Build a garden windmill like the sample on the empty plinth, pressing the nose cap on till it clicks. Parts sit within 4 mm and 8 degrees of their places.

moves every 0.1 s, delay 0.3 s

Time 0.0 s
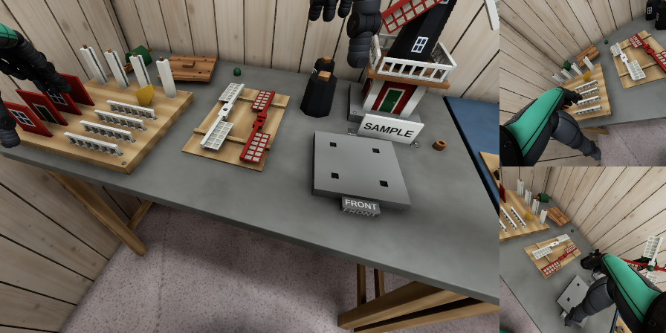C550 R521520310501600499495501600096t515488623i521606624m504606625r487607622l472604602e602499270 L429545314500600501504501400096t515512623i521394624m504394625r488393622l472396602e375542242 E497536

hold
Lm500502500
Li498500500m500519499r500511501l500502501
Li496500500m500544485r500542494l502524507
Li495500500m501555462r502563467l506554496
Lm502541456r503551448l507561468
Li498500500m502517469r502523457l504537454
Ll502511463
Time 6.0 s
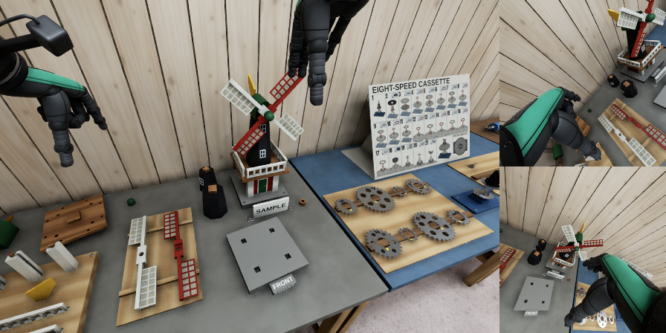C538 R520526331501600500495500600096t515488623i521606624m504606625r487607622l472604602e596513288 L428550335500600501504501400072t515512623i515394624m506456575r490460566l479461560e381553261 E497536

R500491500 L500491501499500500500e501490498
R500496500 L500496500
hold
hold
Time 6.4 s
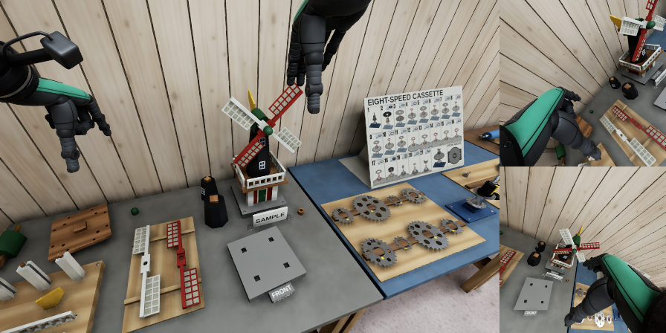C537 R520528333501600499495501600096t515488623i521606624m504606625r487607622l472604602e596516290 L428554338500600501504501400072t515512623i515394624m506456575r490460566l479461560e381556262 E497536

hold
R500498500
E501500
E514509
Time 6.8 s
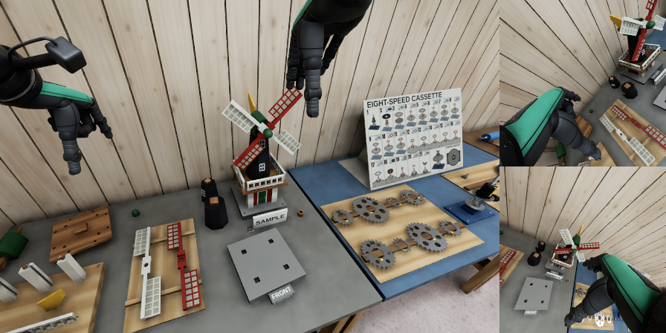C537 R520529334501600499495501600096t515488623i521606624m504606625r487607622l472604602e596516290 L428554338500600500504500400072t515512623i515394624m506456575r490460566l479461560e382556262 E497536

E540525
E566542
E577549
E564542
hold
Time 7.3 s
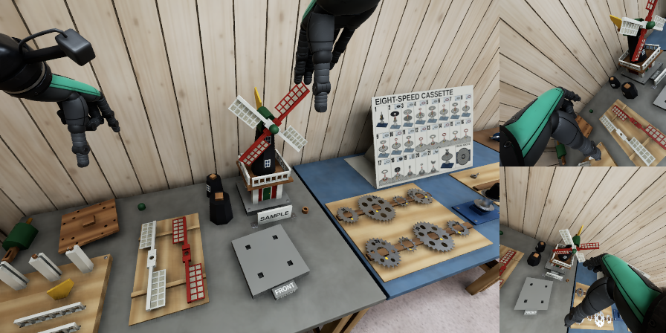C539 R525528333501600499500501600096t515488623i521606624m504606625r487607622l472604602e599515285 L433553342500600500499500400072t515512623i515394624m506456575r490460566l479461560e384555269 E500538

hold
hold
hold
hold
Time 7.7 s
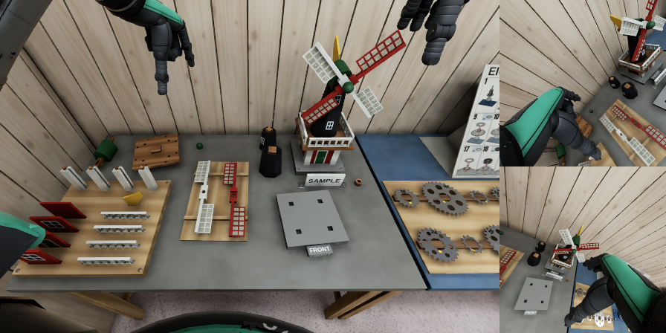C549 R552525324500600499528501596096t515488623i521606624m504606625r487607622l472604602e611511257 L467550357500600500472500404072t515512623i515394624m506456575r490460566l479461560e399551301 E516548

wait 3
R499501500500500501500
R497502499500500504500e501507502
R494504499499500507500
R493505499498500510500
R491506499497500512500
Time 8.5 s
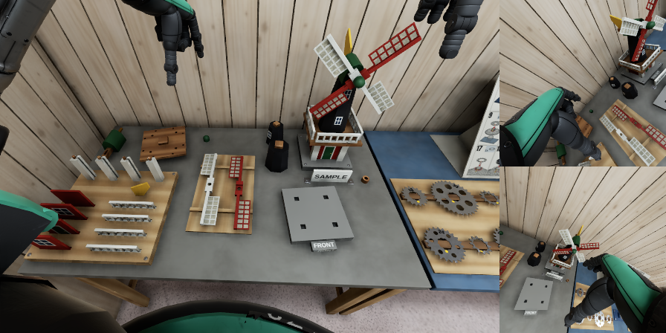C550 R554524323500600499530501595096t515488623i521606624m504606625r487607622l472604602e611511255 L469549358500600500470500405072t515512623i515394624m506456575r490460566l479461560e400551303 E517549

R488507497497500515500
R486507496496501518500e505518500
R486506495495502521500e505521500
R485505495494503523500e506522498
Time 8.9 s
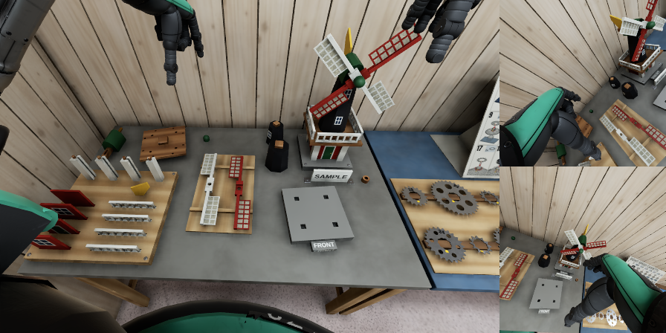C550 R551527322487599497529507595096t515488623i521606624m504606625r487607622l472604602e612515255 L469549358500600500470500405072t515512623i515394624m506456575r490460566l479461560e400551303 E517549

R485503495493503526500e507523495
R485501494491504528500e507524494
R487498492490506530500e507526491
R489493492488507532500e506528491
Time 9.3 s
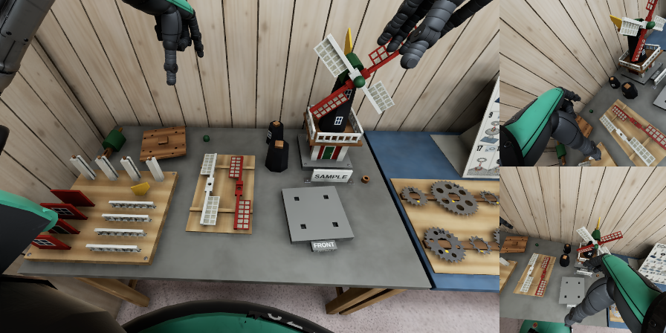C550 R544529321462592492528520594096t515488623i521606624m504606625r487607622l472604602e615523255 L469549358500600500470500405072t515512623i515394624m506456575r490460566l479461560e400551303 E517549

R492489492487508534500e507528486
R496489493485509535500e506530485
R502483494483510536500e505528483
R507481496481510537500e505527480
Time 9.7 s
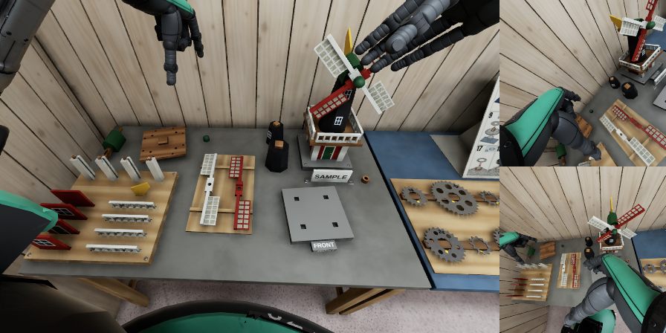C550 R536527317424563485520546587096t515488623i521606624m504606625r487607622l472604602e617534252 L469549358501600501470501405072t515512623i515394624m506456575r490460566l479461560e400551303 E517549

R513478497479510537500e505525477
R519478498477510538500e504524475
R525478500476511538500e503523473
R532479502475511538500e502521471
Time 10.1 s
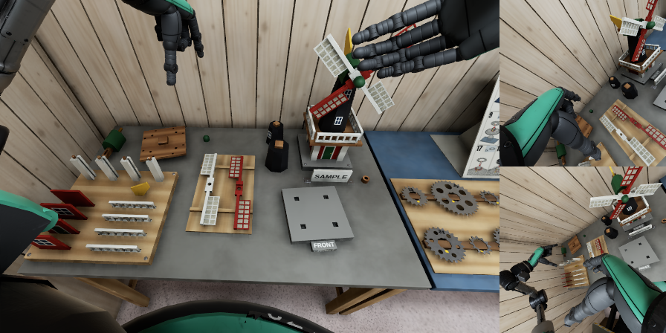C550 R535519315401512489501571570096t515488623i521606624m504606625r487607622l472604602e620546244 L469549358500600500470500405072t515512623i515394624m506456575r490460566l479461560e400551303 E517549

R537480504474510539500e501518470
R541483505473510539500e501514468
R544487506473509538500
R547491507473508538500
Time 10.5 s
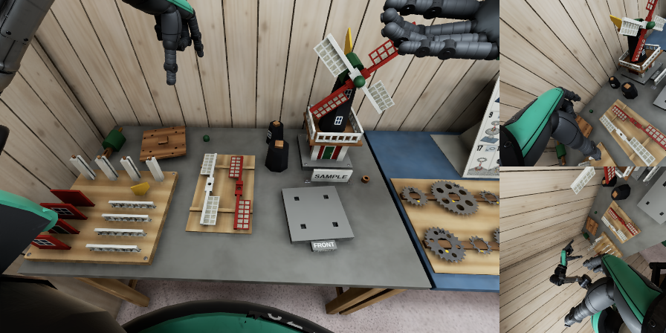C550 R546507316410458511467583545096t515488623i521606624m504606625r487607622l472604602e621555233 L469549358500600500470500405072t515512623i515394624m506456575r490460566l479461560e400551303 E517549

R550496508474509538500
R552501510475509537500
R555506511477510535500
R558511512480512533500
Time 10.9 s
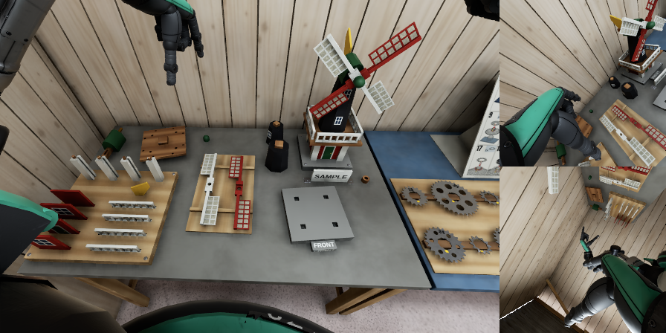C550 R566500319447428546429566522096t515488623i521606624m504606625r487607622l472604602e622559219 L469549358500600500470500405072t515512623i515394624m506456575r490460566l479461560e400551303 E517549

R561517511482515531500
R564522508484517528500
R565525504485518526500
R565527500487518525500
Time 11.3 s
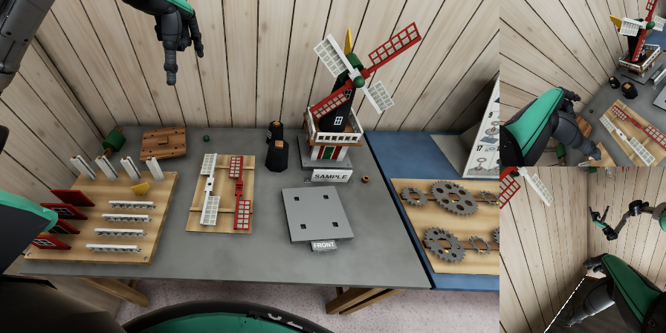C550 R591503325494434575406529518096t515488623i521606624m504606625r487607622l472604602e621560208 L469549358501600500470500405072t515512623i515394624m506456575r490460566l479461560e400551303 E517549

R564528496489519524500
R562529491490519522500
R558528487491519520500
R554527485492518519500
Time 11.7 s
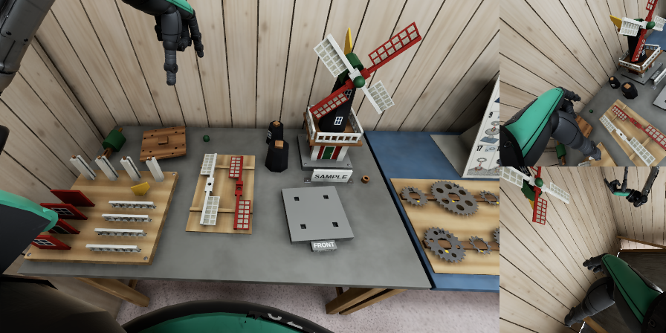C550 R620514327536458583408498538096t515488623i521606624m504606625r487607622l472604602e620559198 L469549358500600500470500405072t515512623i515394624m506456575r490460566l479461560e400551303 E517549

R550525482494518518500
R546523480495517517500
R542522479495517515500
R537519479496516514500
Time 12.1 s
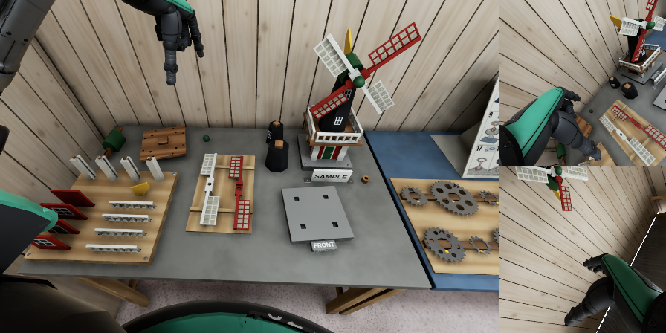C550 R646527322566484574425478562096t515488623i521606624m504606625r487607622l472604602e618556191 L469549358500600500470500405072t515512623i515394624m506456575r490460566l479461560e400551303 E517549

R533517479497515512500e499488492
R530515480498514511500e499488492
R526513481498512510500e499490493
R523511482499511509500e499492494
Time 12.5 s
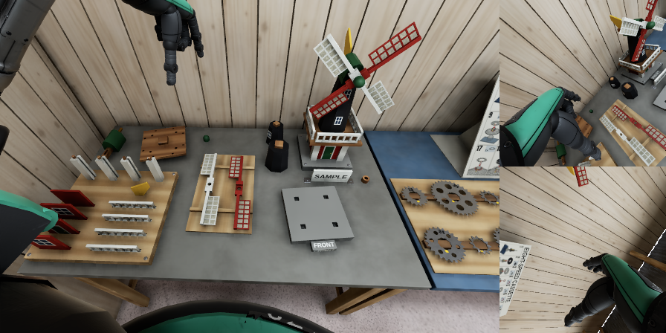C550 R664537313583506556448468579096t515488623i521606624m504606625r487607622l472604602e617552186 L469549358500600500470500405072t515512623i515394624m506456575r490460566l479461560e400551303 E517549

R519510484499511507500e500491496
R516507486499509506500e500493497
R513506487500508505500e499495496
R511505489500507504500e500496499
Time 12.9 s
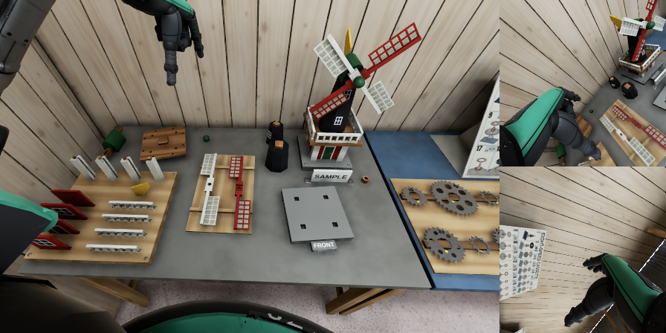C550 R676543304589520540469464588096t515488623i521606624m504606625r487607622l472604602e617548183 L469549358500600500470500405072t515512623i515394624m506456575r490460566l479461560e400551303 E517549

R508503492500505503500e500496499
R506503494500504502500e500496499
R503502496e500499500
hold
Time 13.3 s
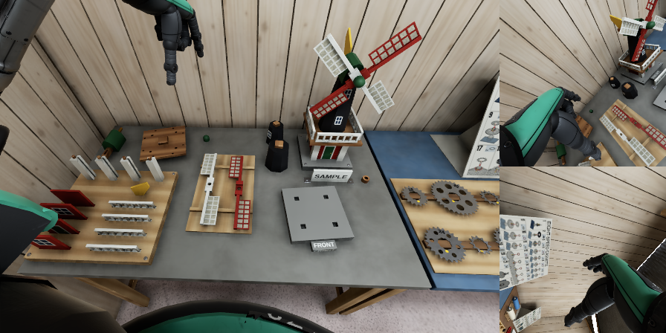C550 R682546298592527529483462591096t515488623i521606624m504606625r487607622l472604602e616545181 L469549358500600500470500405072t515512623i515394624m506456575r490460566l479461560e400551303 E517549

R500500499
hold
hold
hold
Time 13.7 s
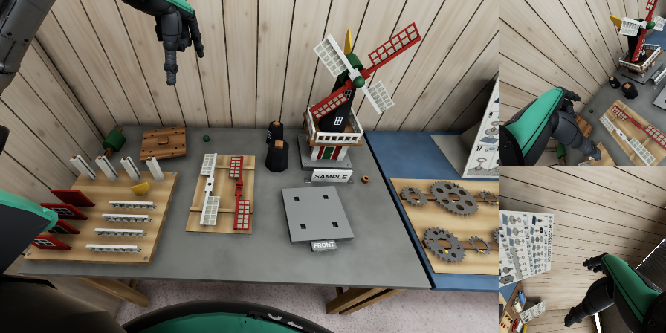C550 R684547296592529526487462591096t515488623i521606624m504606625r487607622l472604602e616545181 L469549358500600500470500405072t515512623i515394624m506456575r490460566l479461560e400551303 E517549

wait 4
R500500499
R502503495499502501500
R505511485497504503500
R507523472495508505500e490509486
R507536458493511508500e484517481
R504548448491513511500e478521476
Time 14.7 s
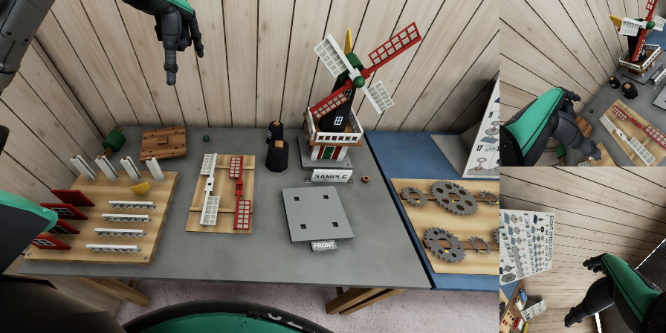C550 R684549294592530524488463592096t515488623i521606624m504606625r487607622l472604602e616545181 L469549358500600500470500405072t515512623i515394624m506456575r490460566l479461560e400551303 E517549

R497560440488514514500e472523473
R485569437486514518500e467526474
R472575438485511522500e461529475
R458577444485508525500e457531478
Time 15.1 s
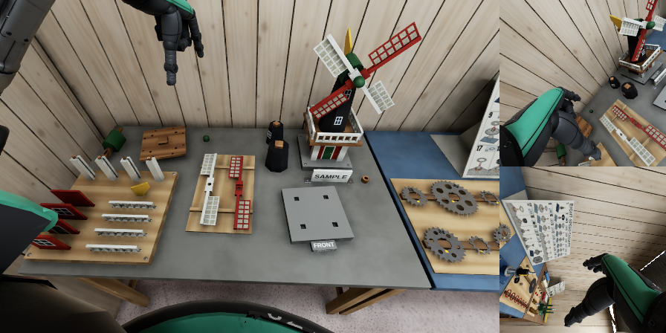C550 R686566275590544505508473596096t515488623i521606624m504606625r487607622l472604602e610551173 L469549358500600500470500405072t515512623i515394624m506456575r490460566l479461560e400551303 E517549

R445574453486504527500e456530483
R436567465488500528500e456528488
R432556476491496527500e457526493
R434544486494493524500e461522497
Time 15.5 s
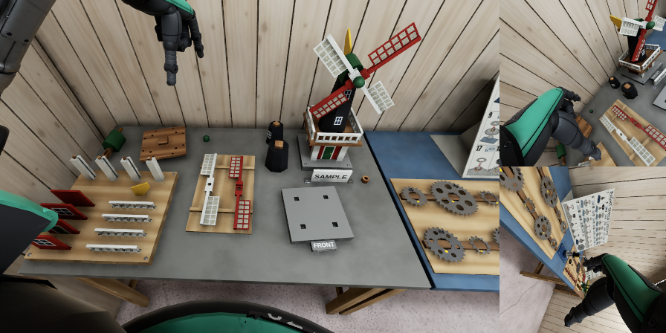C550 R672598249571568481527499596096t515488623i521606624m504606625r487607622l472604602e593563163 L469549358500600500470500405072t515512623i515394624m506456575r490460566l479461560e400551303 E517549

R441533493496493520500e467518500
R453522498498493516500e475514502
R468513500500495511500e484508502
R484506500500498506500e493504501
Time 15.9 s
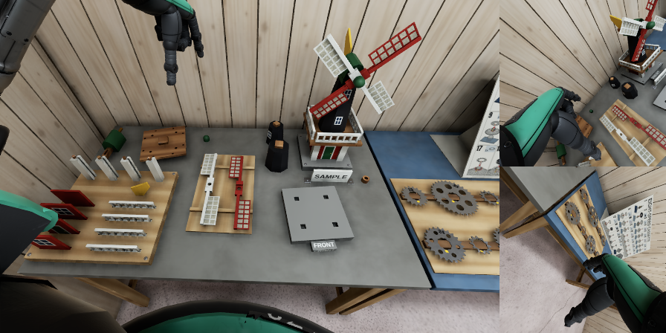C550 R644621239545586475517519597096t515488623i521606624m504606625r487607622l472604602e575574159 L469549358500600500470500405072t515512623i515394624m506456575r490460566l479461560e400551303 E517549

R495501500500499503500e499502501
Re501501501
R501500500
hold
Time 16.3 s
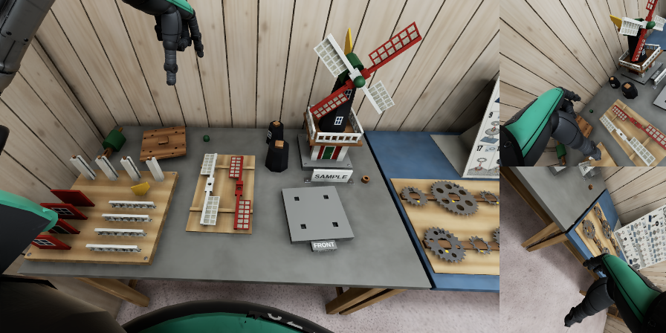C550 R632626239535591477509522597096t515488623i521606624m504606625r487607622l472604602e567578159 L469549358500600500470500405072t515512623i515394624m506456575r490460566l479461560e400551303 E517549

R500502499
R499511495502502503500
R496529486505504509500e481508503
R491548477508506514500e468514506
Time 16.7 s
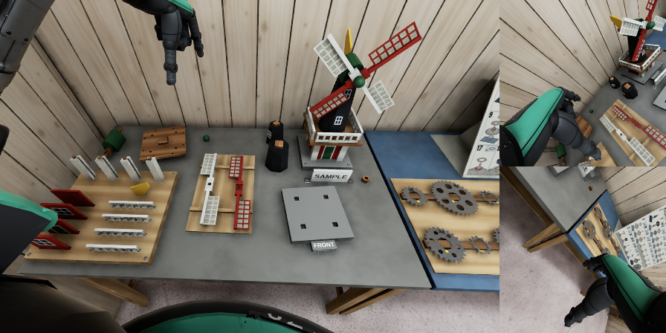C550 R632626239534591477508521597096t515488623i521606624m504606625r487607622l472604602e567578159 L469549358500600500470500405072t515512623i515394624m506456575r490460566l479461560e400551303 E517549

R483561472512509516500e459516510
R475566472514512515500e456515512
R470562475513513512500e458512513
R472549481510512509500e467508512
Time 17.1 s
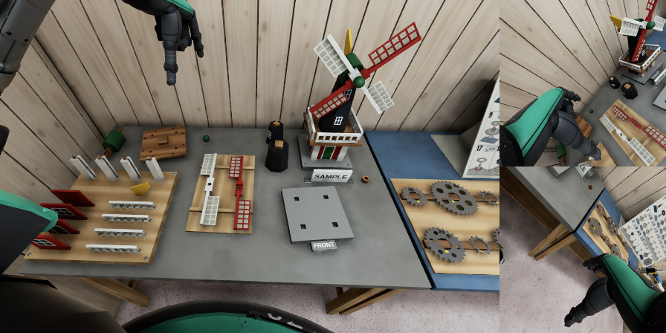C550 R628641232519597483512514598096t515488623i521606624m504606625r487607622l472604602e560581160 L469549358500600500470500405072t515512623i515394624m506456575r490460566l479461560e400551303 E517549

R480529489506508506500e480504509
R491512495
hold
R501500500500500500500
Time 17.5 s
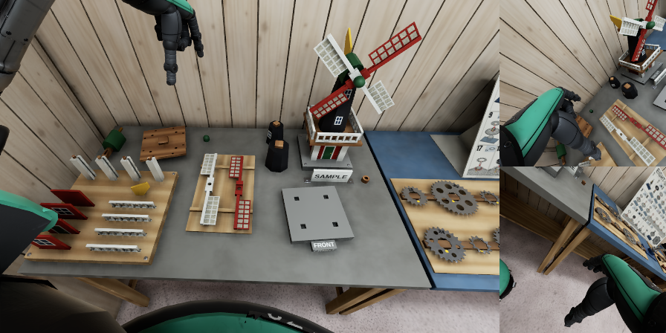C550 R617663224502600498527502596096t515488623i521606624m504606625r487607622l472604602e543586166 L469549358500600500470500405072t515512623i515394624m506456575r490460566l479461560e400551303 E517549

hold
L499499500t500497501i500502501
L493498501500501500500t500492502i500508502
L487499503500503500500t500489501i500512501
L480509504500507500500t500488500i500511500
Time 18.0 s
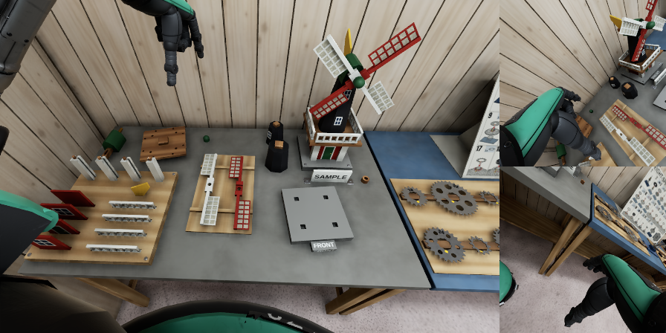C550 R615666222500600500529500596096t515488623i521606624m504606625r487607622l472604602e541587167 L469549358500600500470500405072t515512623i515394624m506456575r490460566l479461560e400551303 E517549

L474520505500512500500t500490500i500507499
L473528504500516499500t500489500i500508500
L474530504500518499500t500487500i500512500
L476530504500518500500t500489500i500511500
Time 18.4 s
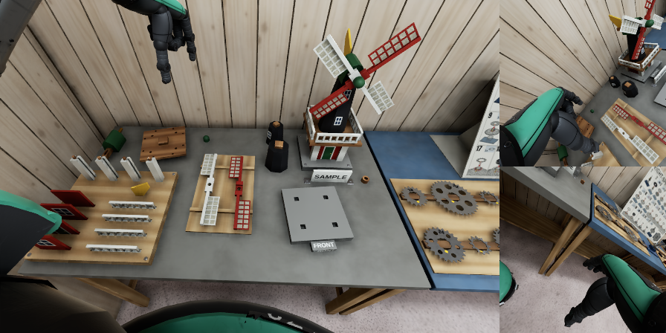C550 R615666222500600500529500596096t515488623i521606624m504606625r487607622l472604602e541587167 L464550359500600500465500406054t515501625i515408626m506456575r490460566l479461560e396551299 E517549

L478530504500518500500t500496500i500506500
L479530505500518500500t500491499i500509499m500500498r500500499l500500499e489490482
L479530505500519499500t500501500i500502500m500500499l500499500e497512490
L479532504500519499500t500497500i500502500e502526494
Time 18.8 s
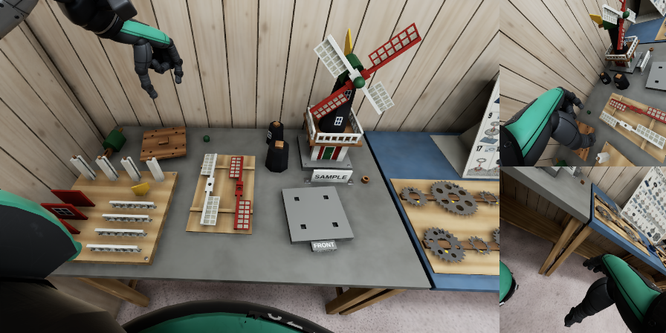C550 R615666222500600500529500596096t515488623i521606624m504606625r487607622l472604602e542587167 L454563361501600501443501418034t515487625i516420626m506456575r490460566l479461560e385546285 E517549

L478533504500518500500t501491499i501511499l501500500
L479532504500518501500t501476495i502524494m500500497r500500497l500500497
L480533504500519500500t500497500i500501500m500500501r500500501l500501500
L481533504500519500500t499508501i499488501r500500501l500500501
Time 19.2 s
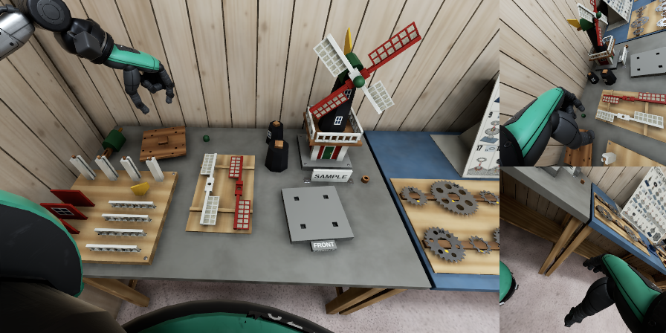C550 R615666222500600500529500596096t515488623i521606624m504606625r487607622l472604602e541587167 L444575363502600501423502436028t515483624i515425625m506456573r490460566l479461559e382548279 E517549

L481533504500519500500i498484503m500500502
L481533504500519501500
L482533504500519501500
L483534503500519500500t500501500
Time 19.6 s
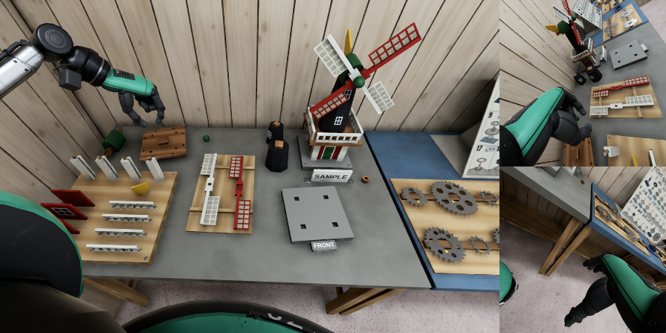C550 R615666222500600500529500596096t515488623i521606624m504606625r487607622l472604602e541587167 L437588365502600501410502455009t516471623i516436624m506456573r490460565l478461558e385556280 E517549

L484535503501518500500
L485538503501516500500
L487540503500512501500
L492536502500507501500
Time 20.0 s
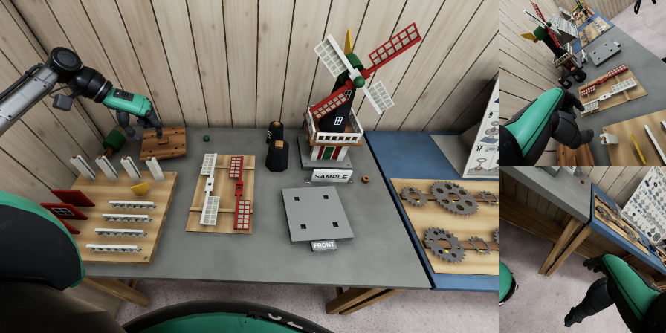C550 R615666222500600500529500596096t515488623i521606624m504606625r487607622l472604602e541587167 L428604366501600500401501485025t515481624i515425625m506456574r490460566l479461560e390563284 E517549

L496530501
L499524500
L500520500
L500512500
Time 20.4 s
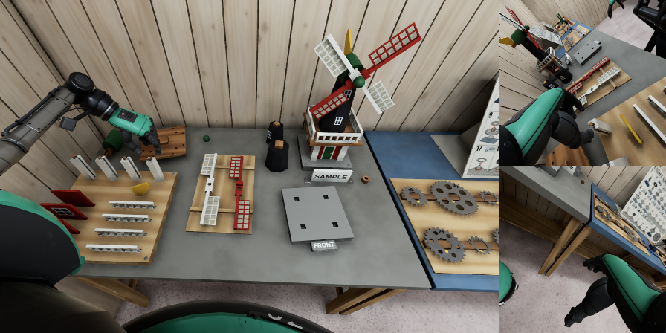C550 R615666222500600500529500596096t515488623i521606624m504606625r487607622l472604602e541587167 L423620367501600500400501503026t515481624i515425625m506456574r490460566l479461560e396568289 E517549

hold
hold
hold
hold
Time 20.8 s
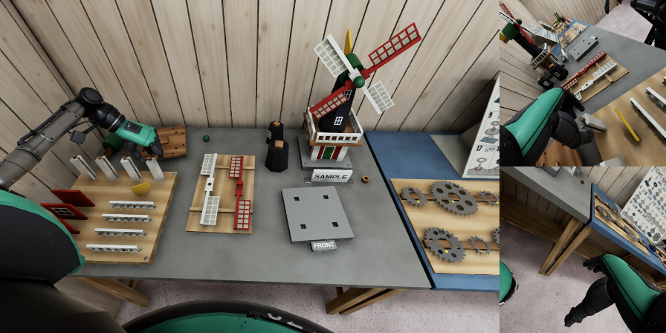C550 R615666222500600500529500596096t515488623i521606624m504606625r487607622l472604602e541587167 L422629367501600500400501503026t515481624i515425625m506456574r490460566l479461560e399571290 E517549

hold
L500499501
hold
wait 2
L499504499t500499500i500501500
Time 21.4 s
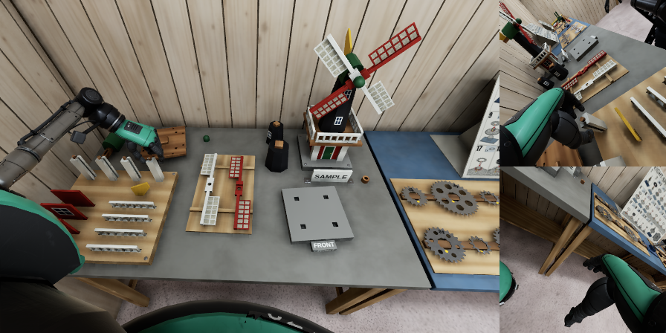C550 R615666222500600500529500596096t515488623i521606624m504606625r487607622l472604602e541587167 L422629368501600501400501503026t515481624i515425625m506456574r490460566l479461560e399571290 E517549

L498508499t501494499i501506499m500500499r500500499l500500499
L499507499t500498500i500503500m500501500r500499500l501500500
Lt500496500i500505500m500500501r500500501
Lm500500501r500500501l500500501
Lt500497500i500505500
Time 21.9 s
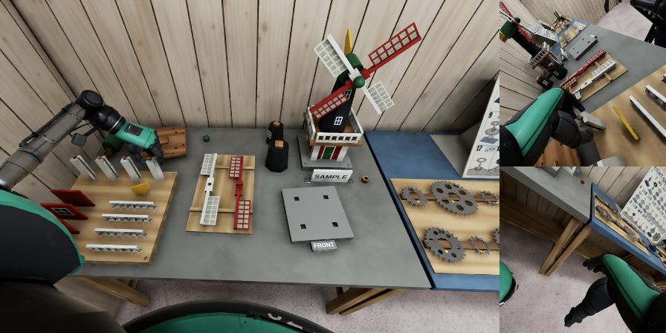C550 R615666222500600500529500596096t515488623i521606624m504606625r487607622l472604602e541587167 L422630367501600501400501503023t515480624i515427625m506456574r490460566l479461559e399571290 E517549

Lt500497500i500505500
Lt500497500i500505500
Lt500497500i500505500
Lt500497500i500505500
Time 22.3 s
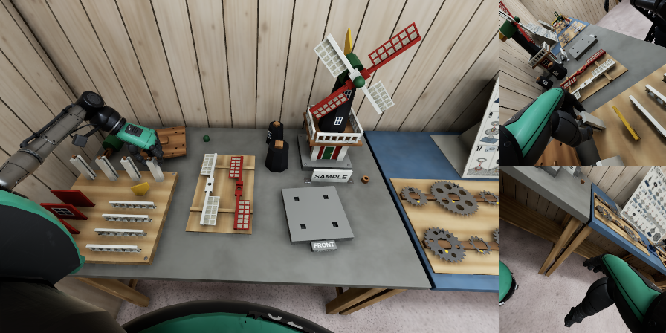C550 R615666222500600500529500596096t515488623i521606624m504606625r487607622l472604602e541587167 L422631367501600501400501503016t515476624i515432625m506457574r490460566l478461560e399571290 E517549

Lt500497500i501505500
Lt500496500i501505500
Lt500495499i501506498m500500499r500500499l501500499
Lt501487496i502514495m500500497r500500497l501500497
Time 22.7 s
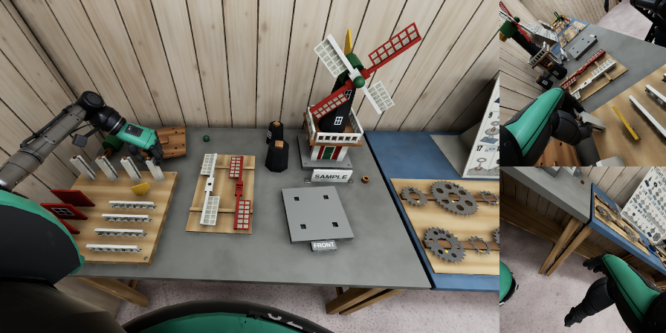C550 R615666222500600500529500596096t515488623i521606624m504606625r487607622l472604602e541587167 L422631367501600501400501503010t515473624i515438626m506457574r490460566l478461560e399571290 E517549

Lt502479493i503520491
L500498500i503519492m500500497r500500497l501500497
L500492500t502479493i504520492m500500497r500500497l501500497
L501485500m500500497r500500497
L504480499m500500497r500500497l500500498
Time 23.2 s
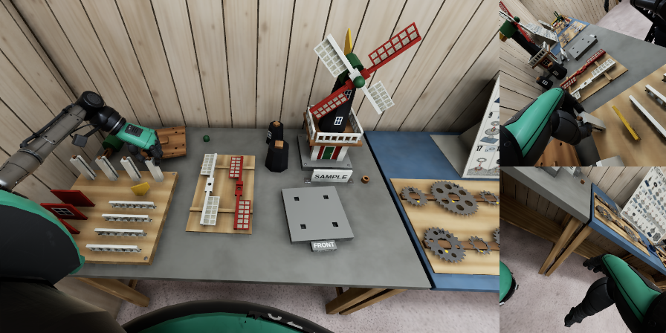C550 R615666222500600500529500596096t515488623i521606624m504606625r487607622l472604602e541587167 L422631367501600501400501503008t515471624i516440625m506456572r490460564l479461558e399571290 E517549

L510479498500498500500i500520492m500500497r500500497l500500498
L524480497500494500500
L537482495500490500500t504480494m500500497r500499497l500499498e490498489
L547486493500486500500e491499488
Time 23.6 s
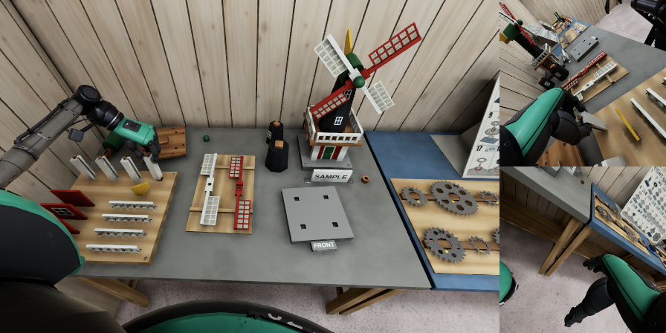C550 R615666222500600500529500596096t515488623i521606624m504606625r487607622l472604602e541587167 L423626367501600501400501503007t514470624i520440625m506456569r490460561l479461555e397570289 E517549

R500500500 L551488493500482499500m500500497
L552490493500481499500
L552492493500481499500m500499498r499499499l500499499
L553493493500480499500
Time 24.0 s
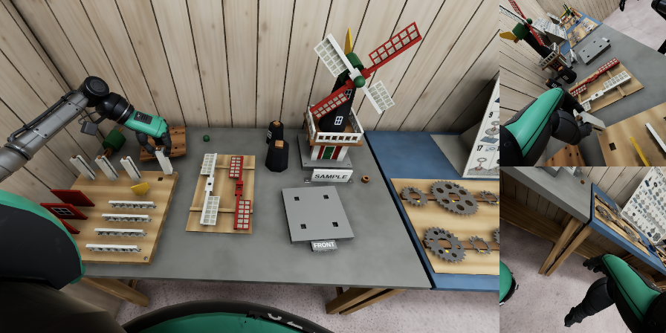C550 R615666222500600500529500596096t515488623i521606624m504606625r487607622l472604602e541587167 L436618365500600501401500490007t515470624i516440625m507456565r490459557l479460552e394569285 E517549

L553494493500480499500
L553495493501481499500r500498499
L553496493501481500500
L553496493500480500500
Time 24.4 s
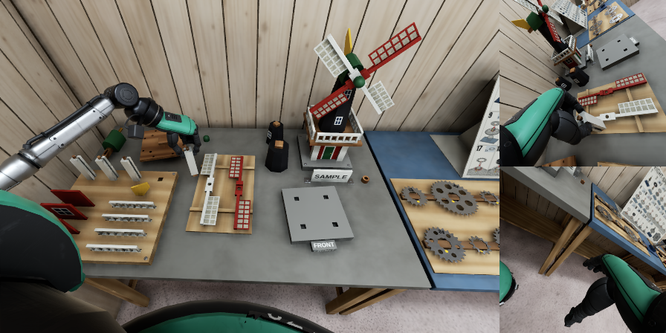C550 R615666222500600500529500596096t515488623i521606624m504606625r487607622l472604602e541587167 L459615362500600500407501462008t516470624i516440625m507455563r490459556l478459551e394571283 E517549

L553497493500480499500
L553498494500480499500
L553498494500481500500
L553498493500481500500
